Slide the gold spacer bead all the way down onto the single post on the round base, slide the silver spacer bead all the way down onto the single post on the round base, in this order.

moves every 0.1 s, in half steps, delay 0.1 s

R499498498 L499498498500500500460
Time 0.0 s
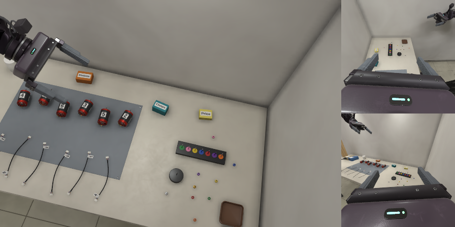C560 R547686253484507598598488517110e509685123 L454660358583550475469504405110e346646316

L508502494500500500460
L522508487499498502460
L546520477501496504460
R499500498 L572532466502494509460
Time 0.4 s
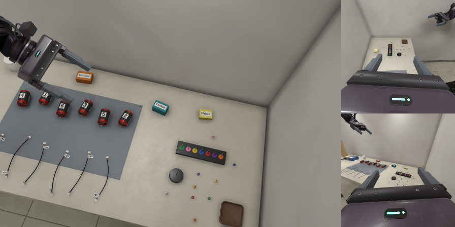C560 R546686253484507598598488517110e509685123 L458662356583551476470503405082e347647317

L586538459502492509460
L590542460502490509468
L588546460500490508500
L588550460500492508500
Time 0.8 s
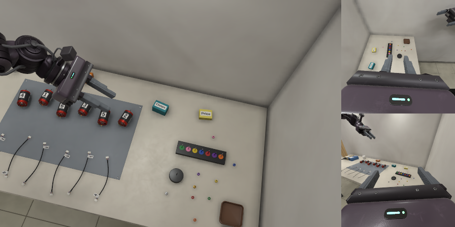C560 R547686253484507598598488517110e509685123 L475670349581556481475502403031e353648325

L586552459502492509500
L583554461501490511500
L583558463501490511500
L580562464502492509500
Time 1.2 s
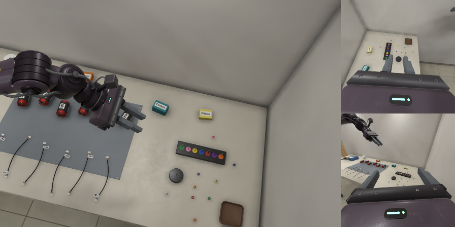C560 R547686253484507598598488517110e509685123 L497683340577563486482501402028e368651337

L578566465502492509500
L574570466501490511500e595528532
L571572468502490509500
L569576469502492509500
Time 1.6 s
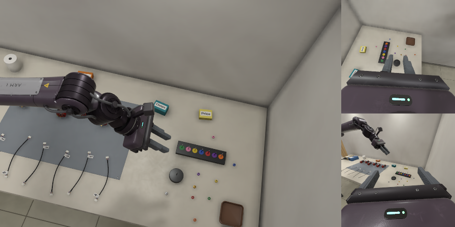C560 R547686253484507598598488517110e509684123 L515698333573568491488500401028e388658346

L564584470499492510500
L559586473500490508500
L554590476502490509500
L549592478501492511500
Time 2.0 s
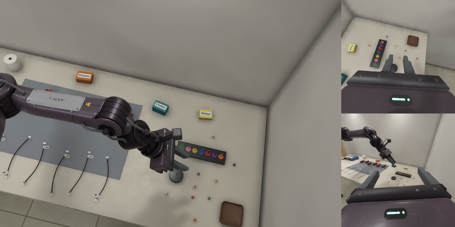C560 R547686253484507598598488517110e509684123 L530717327568573496495499400028e407666348

L542598483501492511500
L535602485502492509500
L526594488502492507500
L519584493500492506500
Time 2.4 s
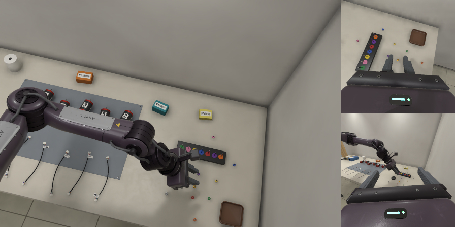C560 R547686253484507598598488517110e509684123 L539736323563578500500500400028e423675345

L509568496500494506500e533520484
L504550499501496504500
L502530501
L498516499499498502500
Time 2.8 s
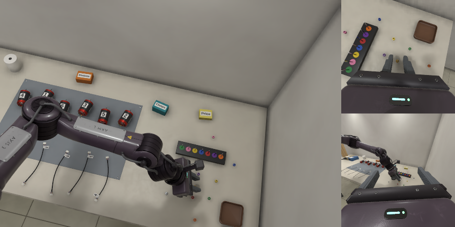C560 R547686252484507598598488517110e509685123 L542752322559581503504500400028e429680342

L498506499
L498502499
hold
hold
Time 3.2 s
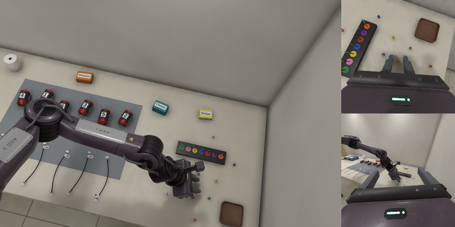C560 R547686252483507598598488517110e509685123 L542754321558581503505500400028e430681341

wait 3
L496498501
L496496501
hold
hold
L498500499
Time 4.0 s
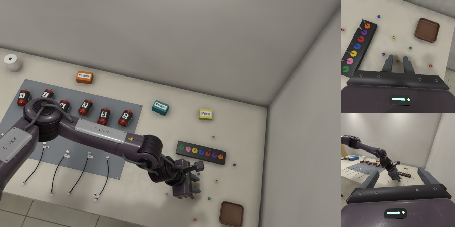C560 R547686252484507598598488517110e509685123 L542754322558581503505500400028e430681341

L498508501
L497516503
L498516501
L498508499
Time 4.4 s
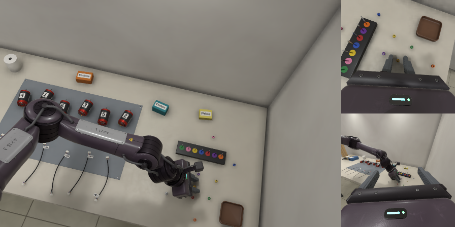C560 R547686252484507598598488517110e509685123 L542756322558581503505500400028e430681341

L498502499
hold
hold
L498498499500500500480
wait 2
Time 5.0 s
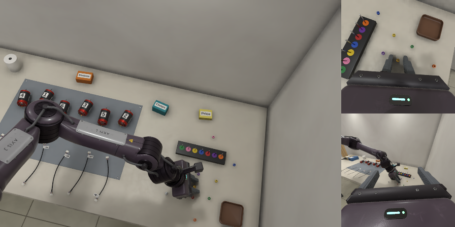C560 R547686252484507598598488517110e509685123 L542757322558581503505500400028e430682340

hold
hold
hold
L498496501
L496482501501500498497
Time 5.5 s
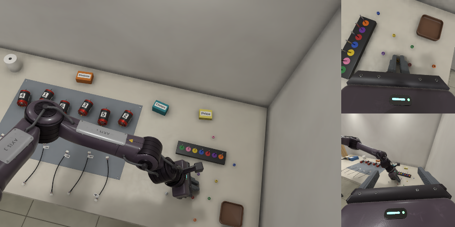C560 R547686252484507598598488517110e509685123 L542757322558581503505500400009e430682340

L491464504501498498506
L471446515500496500500
L449440526500494500500
L438458531
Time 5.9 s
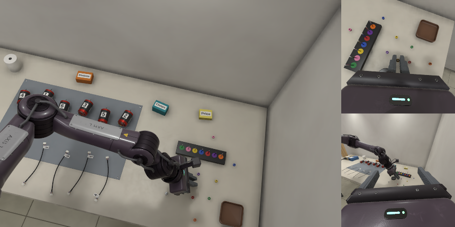C560 R547686252483507598598488517110e509685123 L538748324559581505508500400009e427679343

L440482531500496500500
L451498526
L466504518499498502500
L481506509
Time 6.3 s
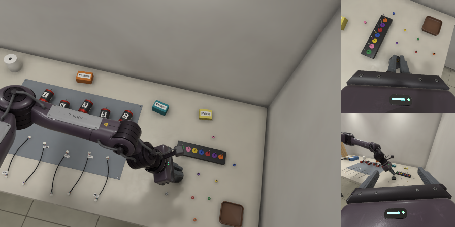C560 R546686253483507598598488517110e509685123 L526745330558581506510500401009e414675346

L491504504
L494502500
hold
hold
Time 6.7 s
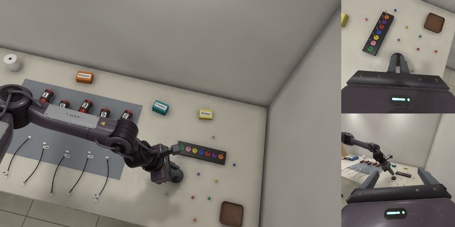C560 R547686253484507598598488517110e509685123 L524746331558581506511500401009e412675346

L498498501
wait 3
L500498500
L504498499
L506500500
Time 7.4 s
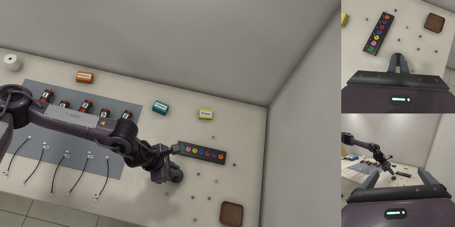C560 R547686253484507598598488517110e509685123 L524746331558581506511500401009e412675346

L506500502
L502500501
L501502498
L501504498
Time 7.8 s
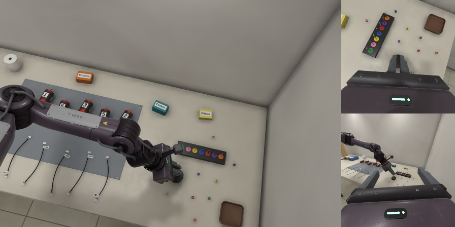C560 R547686253484507598598488517110e509685123 L526746332558581506511500401009e413675346

L498504499
L498506501
L498508501
L498510499
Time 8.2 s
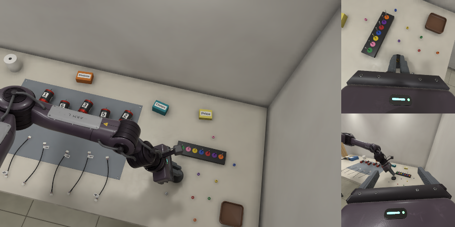C560 R547686253484507598598488517110e509685123 L526748331558581506511500401009e414676346

L498510499
L498510499
L498508499
L498508499
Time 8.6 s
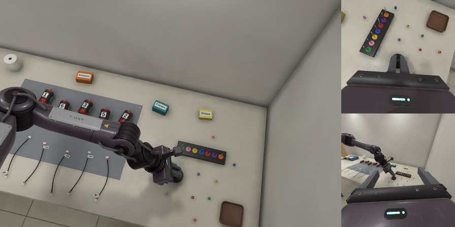C560 R547686253484507598598488517110e509685123 L526750331558581506510500401009e414676346

L498510499
L498510499
L498510499
L498510499
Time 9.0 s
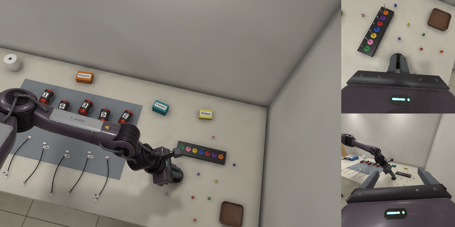C560 R547686253484507598598488517110e509685123 L526752331558581506511500401009e414677345

L498508499
L498506499
hold
hold
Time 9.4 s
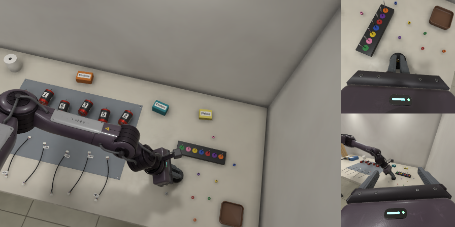C560 R547686253484507598598488517110e509685123 L526754332558581506511500401009e414678345

hold
hold
L498498499501500498515
L498496499501500498519
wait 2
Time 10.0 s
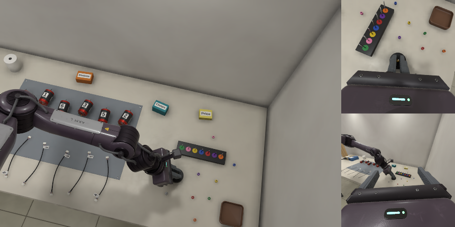C560 R547686253484507598598488517110e509685123 L526754331558581506511500401009e414678345

hold
hold
hold
L498496499
L498484499
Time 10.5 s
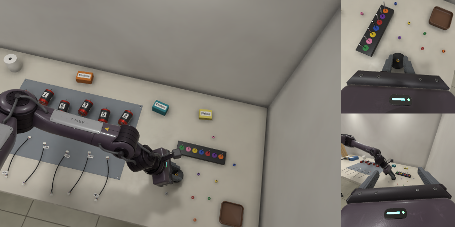C560 R547686253484507598598488517110e509685123 L526754331558581507511500401028e414678345

L497470497499500502500
L491456489499502502500
L485452477
L476476458499502502500
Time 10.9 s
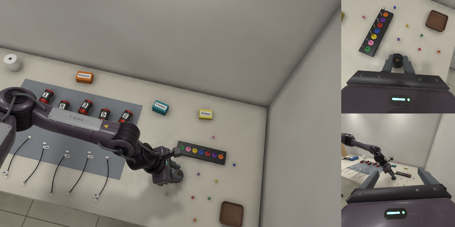C560 R547686253484507598598488517110e509685123 L525748330558581506510500400028e413676346

L468506442499504502500
L471526446499504502500
L476536458
L485532473499502502500
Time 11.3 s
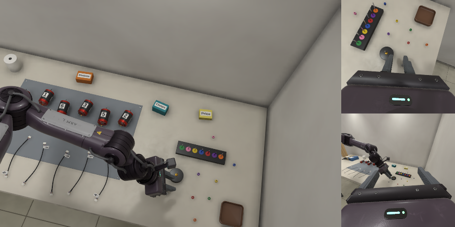C560 R547686252483507598598488517110e509685123 L520748320557582505508500400028e411677346

L492524485
L496516493
L497510497
hold
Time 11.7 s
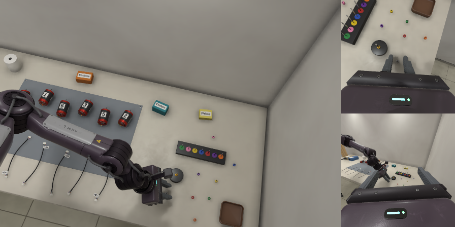C560 R547686253484507598598488517110e509685123 L518753316556583504507500400028e411679345

hold
hold
L498498499
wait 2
L498506499
L498514501
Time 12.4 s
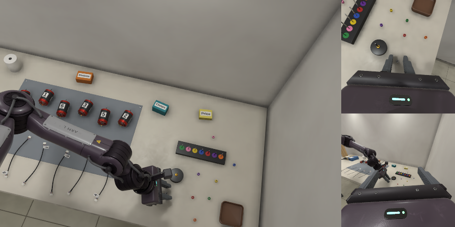C560 R547686253484507598598488517110e509685123 L518754316556583504507500400028e411679345

L498514501
L498508499
L498504499
hold
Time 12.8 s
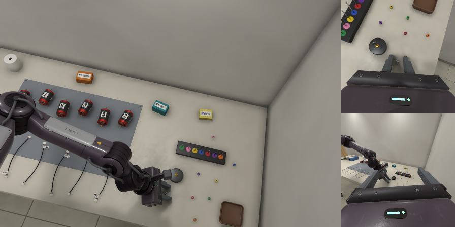C560 R547686253484507598598488517110e509685123 L518757316556583504507500400028e411680345

hold
L498498499500500500480
hold
hold
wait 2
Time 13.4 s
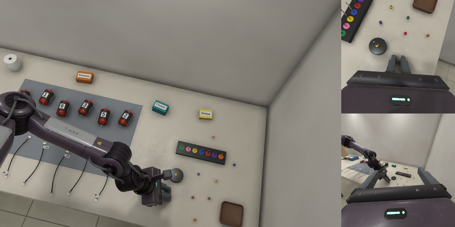C560 R547686253484507598598488517110e509685123 L518757316556583504507500400009e412680344

hold
hold
L498484501500500500497
L500466506500500500506e505482505
L506448522500498500500
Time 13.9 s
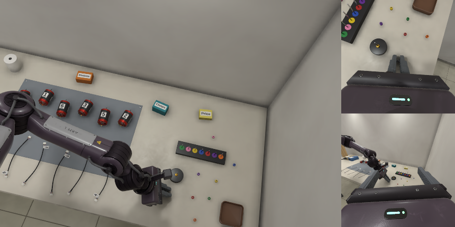C560 R547686253484507598598488517110e509685123 L518755316556583504507500400009e411680345

L515440537500496500500
L520456549500496500500
L521480553500496500500
L517494544
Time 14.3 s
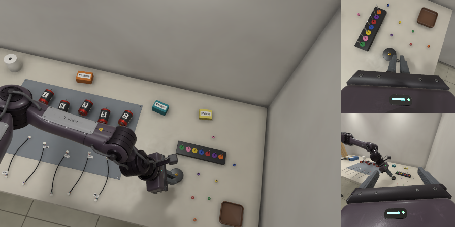C560 R547686252484507598598488517110e509684123 L521745323556583505509500400009e412675346

L512502530
L506504516
L502502507501498498500
hold
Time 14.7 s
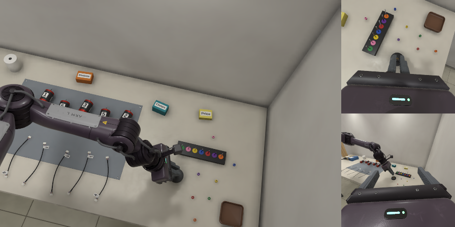C560 R547686253484507598598488517110e509684123 L524745331556583506510500401009e413674346

L498500501500500500500
hold
hold
hold
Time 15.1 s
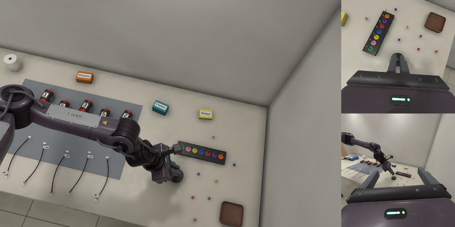C560 R547686253484507598598488517110e509684123 L525746331556582506511500401009e413675346

L499498498
L502498499
L506500500
L506500502
L502502501
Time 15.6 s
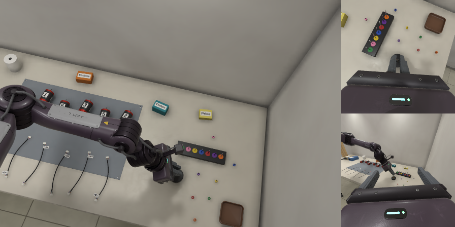C560 R547686253484507598598488517110e509684123 L526746331556582506511500401009e414675346

L500502500
L498502499
L498504499
L498508499
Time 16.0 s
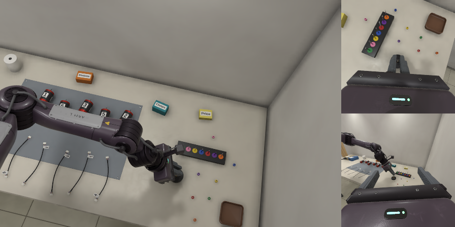C560 R547686253484507598598488517110e509684123 L526747331556582506511500401009e415675346

L498508499
L498508499
L498510499
L498510499
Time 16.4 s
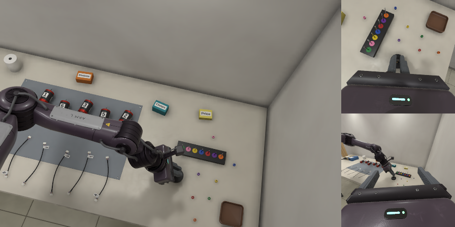C560 R547686253484507598598488517110e509684123 L526749331556582506511500401009e415676346

L498508501
L498508501
L498508499
L498510499
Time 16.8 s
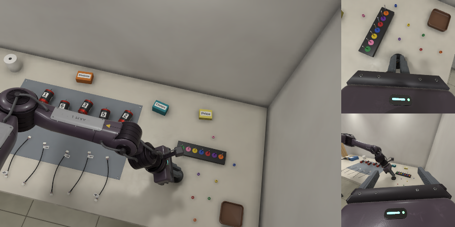C560 R547686253484507598598488517110e509684123 L526751332556582506511500401009e415677345

L498510499
L498506499
hold
hold
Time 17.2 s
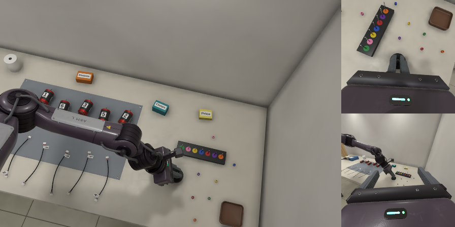C560 R547686252484507598598488517110e509684123 L526753332556582506511500401009e415678345

L498500499500500500515
L498498499500500500519
hold
hold
hold
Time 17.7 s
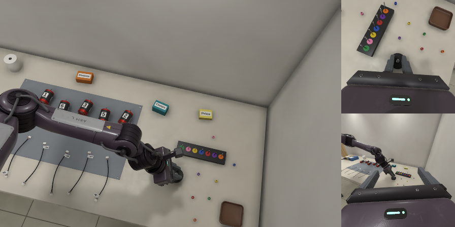C560 R547686253484507598598488517110e509684123 L526753331556582506511500401027e415678345

L498494499
L498480499
L492460500500500500540
L476436498500500500540
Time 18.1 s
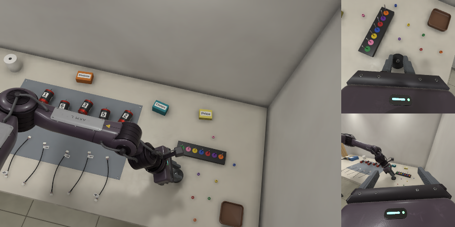C560 R547686253484507598598488517110e509684123 L526750331556582506511500401035e415677345

L460420495500500500528
L448426494
L443446495
L452466495
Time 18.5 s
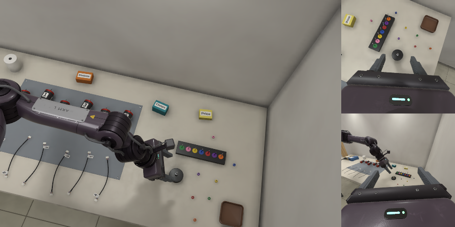C560 R547686252483507598598488517110e509684123 L519736331557582506511500401070e407671347

L464478496
L478488498
L490494499
L494498498
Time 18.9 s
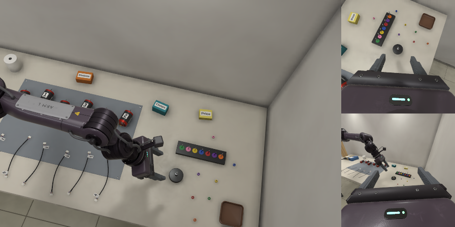C560 R547686253484507598598488517110e509684123 L510730330556582506511500401070e400667348

L496498499
hold
hold
hold
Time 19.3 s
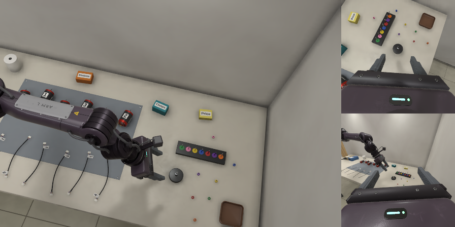C560 R547686253484507598598488517110e509684123 L510730330556582506511500401070e399667348

hold
hold
hold
hold
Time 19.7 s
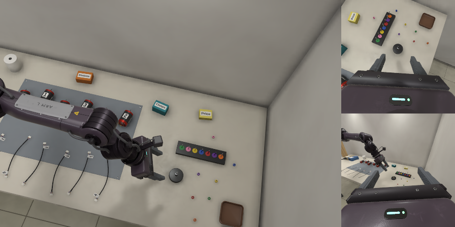C560 R547686253484507598598488517110e509684123 L510730330556582506511500401070e399667348

done
